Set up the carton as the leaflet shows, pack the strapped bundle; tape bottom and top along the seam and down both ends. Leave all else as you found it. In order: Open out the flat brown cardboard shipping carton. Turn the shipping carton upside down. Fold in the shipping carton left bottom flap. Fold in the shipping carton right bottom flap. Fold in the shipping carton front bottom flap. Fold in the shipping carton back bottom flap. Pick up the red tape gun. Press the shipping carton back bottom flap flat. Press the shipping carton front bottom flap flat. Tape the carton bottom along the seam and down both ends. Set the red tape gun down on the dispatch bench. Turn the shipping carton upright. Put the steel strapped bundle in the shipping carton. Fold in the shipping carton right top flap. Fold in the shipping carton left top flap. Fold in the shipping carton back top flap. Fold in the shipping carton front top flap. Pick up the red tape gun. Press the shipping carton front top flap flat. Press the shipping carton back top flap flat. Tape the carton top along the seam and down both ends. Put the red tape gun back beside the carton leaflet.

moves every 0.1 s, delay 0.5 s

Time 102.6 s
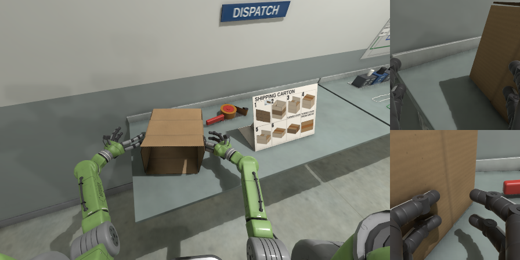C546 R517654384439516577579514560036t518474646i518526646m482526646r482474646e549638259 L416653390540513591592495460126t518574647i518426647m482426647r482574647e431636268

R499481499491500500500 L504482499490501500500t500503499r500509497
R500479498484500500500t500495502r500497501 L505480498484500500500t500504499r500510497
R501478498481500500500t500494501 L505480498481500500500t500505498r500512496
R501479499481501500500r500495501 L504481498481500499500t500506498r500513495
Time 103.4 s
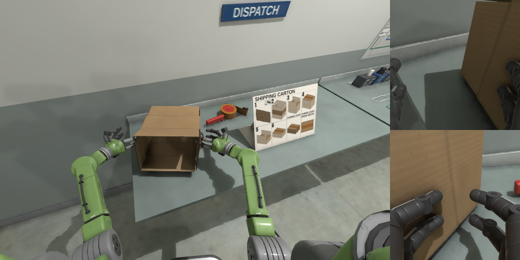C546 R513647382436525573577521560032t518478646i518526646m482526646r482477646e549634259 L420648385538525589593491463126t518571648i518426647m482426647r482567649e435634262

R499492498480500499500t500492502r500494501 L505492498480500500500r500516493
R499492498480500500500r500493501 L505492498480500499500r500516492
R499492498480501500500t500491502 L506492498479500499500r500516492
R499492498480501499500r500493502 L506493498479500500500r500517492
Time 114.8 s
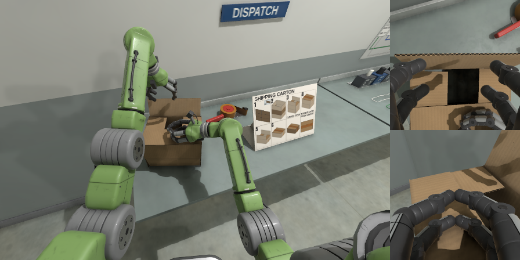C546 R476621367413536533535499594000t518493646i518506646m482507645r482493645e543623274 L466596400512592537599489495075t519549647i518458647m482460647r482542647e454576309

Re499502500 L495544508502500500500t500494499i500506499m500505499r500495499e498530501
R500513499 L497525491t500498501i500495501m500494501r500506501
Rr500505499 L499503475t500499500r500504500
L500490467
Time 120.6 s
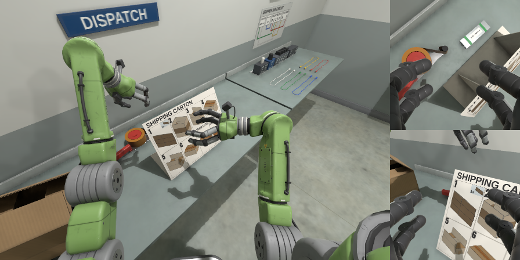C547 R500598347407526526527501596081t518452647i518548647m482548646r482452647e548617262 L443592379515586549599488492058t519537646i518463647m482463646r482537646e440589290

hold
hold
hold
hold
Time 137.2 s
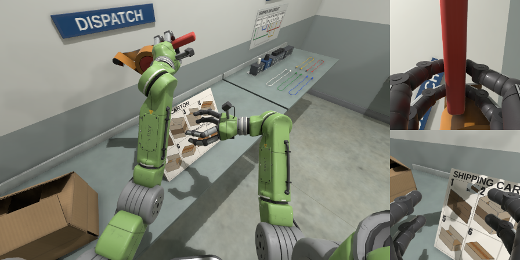C546 R500598348407526526527501596081t518452647i518548647m482548646r482452647e550615262 L479547398502496600533594503016t519515646i518484646m482485646r482517647e464609289

L534502485497501470500
L535503484496501470500
L534505482496500470500
L531507482496500472500
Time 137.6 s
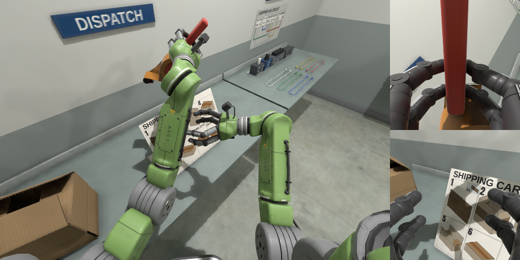C546 R500598348407526526527501596081t518452647i518548647m482548646r482452647e550615262 L496545394503496600574567501016t519515646i518484646m482485646r482516647e472607288

L527507484496500476500
L520506487496499482500
L514504489497499486500
L507502494498500492500
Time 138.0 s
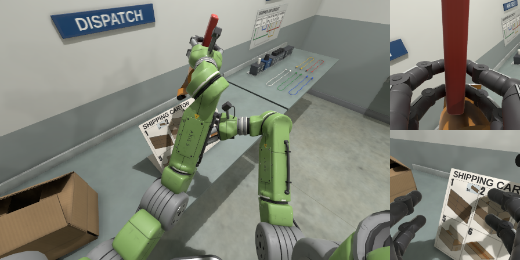C546 R500598348407526526527501596081t518452647i518548647m482548646r482452647e549615262 L511546388503500600596528497016t518515646i518484646m482485646r482516647e480606285

L502500497
hold
hold
L498498498500500499500
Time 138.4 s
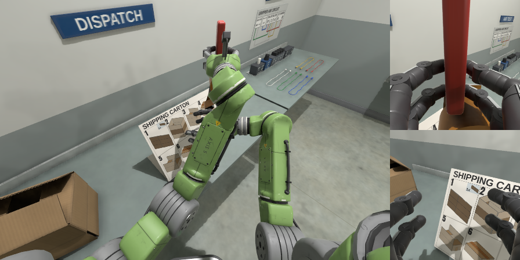C546 R500598348407526526527501596081t518452647i518548647m482548646r482452647e549615263 L521550382502506600600496498016t518515646i518484646m482485646r482516647e486605282

L499498498
B496504505
B488511513
B479520523
B471527531
B463533539
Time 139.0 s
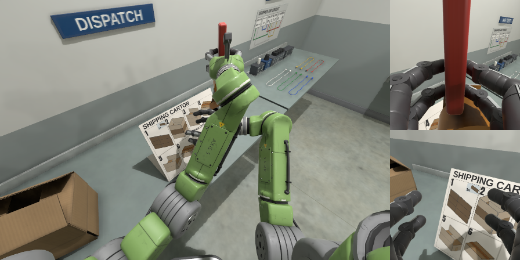C546 R500598348407526526527501596081t518452647i518548647m482548646r482452647e549615262 L523551381503507600600492498016t518515646i518484646m482484646r482516647e487605282

B458538545
B453541550
B451543552
B449544554
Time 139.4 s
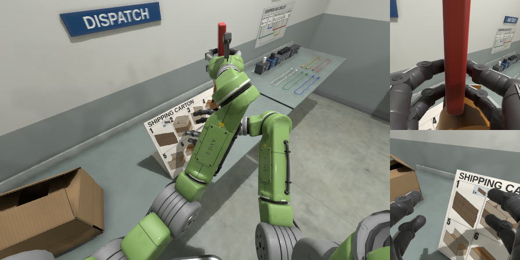C547 R499598347407526526527501596081t518452647i518548647m482548646r482452647e545615259 L522551381503507600600492498016t518515646i518484646m482484646r482516647e483605278

B451543553
B453542551
B458538546
B463533540
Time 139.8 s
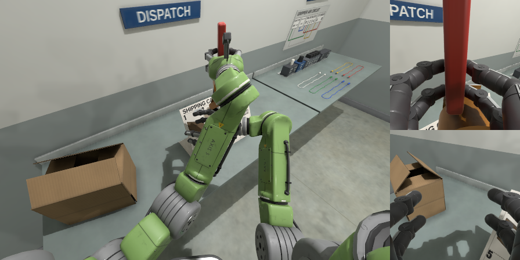C546 R500597347407526526527500596081t518452647i518548647m482548646r482452647e550615262 L523550381503507600600491498016t518515646i518484646m482484646r482516647e488605281

B469527533
B477521524
B486513515
L503500501500499499500
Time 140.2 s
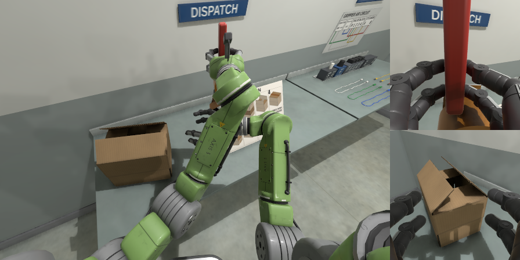C546 R500597348407526526527500596081t518452647i518548647m482548646r482452647e550615263 L523550381503507600600491497016t518515646i518484646m482484646r482516647e488605282

hold
hold
hold
hold
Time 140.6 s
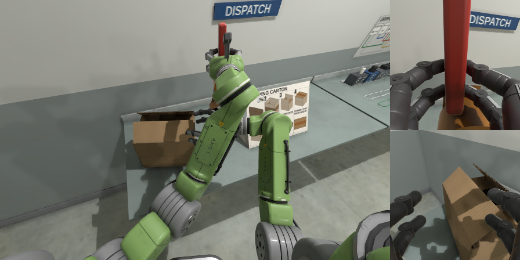C546 R500598348407526526527500596081t518452647i518548647m482548646r482452647e550615263 L523550382503507600600491497016t518515646i518484646m482484646r482516647e488605282

hold
hold
L499498498
hold
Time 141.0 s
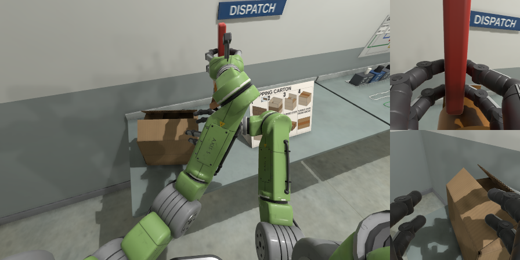C546 R500598348407526526527501596081t518452647i518548647m482548646r482452647e549615262 L523551382502507600600491498016t518515646i518484646m482484646r482516647e487605282

hold
R496499501 L499499499500500501500
R480499509501503501500 L496498499502498506500
R462500520501506501500 L494498501503496511500i499532483m499534482r499463478
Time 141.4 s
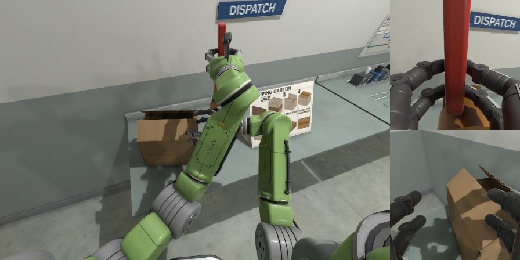C546 R500597348407526526527500596081t518452647i518548647m482548646r482452647e550615263 L523550381502506600600491498016t518515646i518484646m482484646r482516647e488605282

R453500526501507502500 L495499501502497509500
R452500528502507502500 L497500500501499503500
R453500527502508503500 L498510499
R453500527501508503500 L498520498
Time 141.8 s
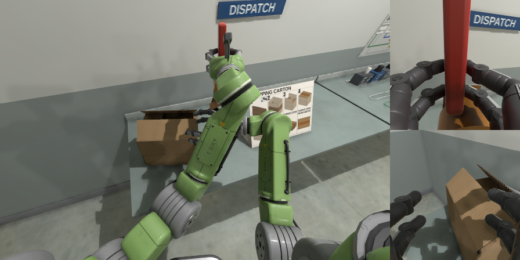C546 R499598348407526526527501596081t518452647i518548647m482548646r482452647e549615263 L523551381502507600600492498016t518515646i518484646m482484646r482516647e487605281

R453500526501508502500 L498526498
R453499526502508502500 L498527498
R456502525502508502500 L498527499
R461506522502507502500 L498526499
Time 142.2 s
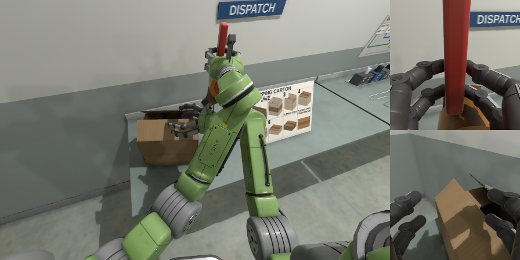C546 R485598358408524532534500594081t518452647i518548647m482548646r482452647e545616269 L522551382498504600600503502016t518515646i518484646m482484647r482515647e488606282

R473517514501505502500 L498526498
R485527507 L498527498
R494534501 L499527498
R498533499501501500500 L499528498
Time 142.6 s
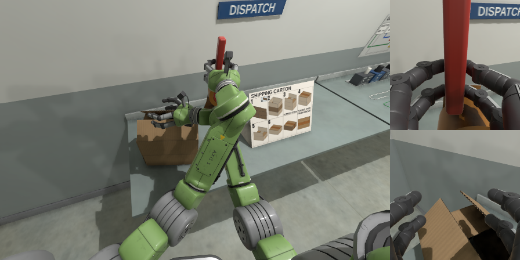C546 R463598372412520543544500590081t518452647i518548647m482548646r482452647e538616276 L521562382498504600600503502016t518515646i518484646m482484647r482515647e485613278

R500533498 L496526498
R500532499 L493523499
R499530499r500500499 L488517500
R499527499 L485510500500500501500
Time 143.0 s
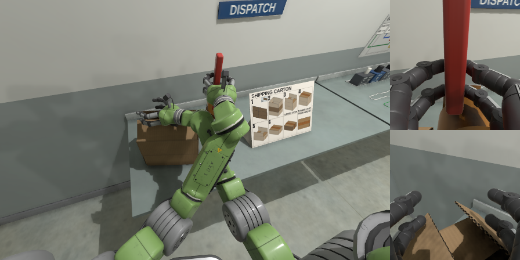C546 R452605379414518549549500587081t518452647i518548647m482548646r482452647e533617280 L521573382498504600600502502016t518515646i518484646m482484647r482515647e482619275

R499521498m500502501 L487505499500500507500
Rm500503501r500498500 L490501499500500513500i499533482m499534481r499463478
Rr500497500 L491499500499499517500i499534482m499533482r499462478
Rm500504500 L491499501499499519500i499534482m499531483r499461478
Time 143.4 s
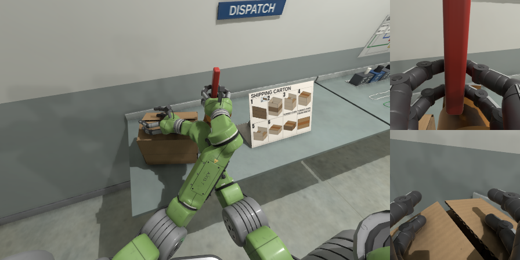C546 R451617380415517550550499587081t518452647i518548647m482547646r482453647e533621279 L519585382498504600600503502016t518515646i518484646m482484647r482515647e478625272

L490499501499499521500t500479489i499535481m499528484r499459477
Rm500505500r500497500 L489499500499499521500i499535482m499525486r499457477
Rm500506500r500497500 L491499500500499516500i499536481m499522487r499455476
Rm500507500r500497500 L493500500500499510500t499481490i499537481m499520489r499453476
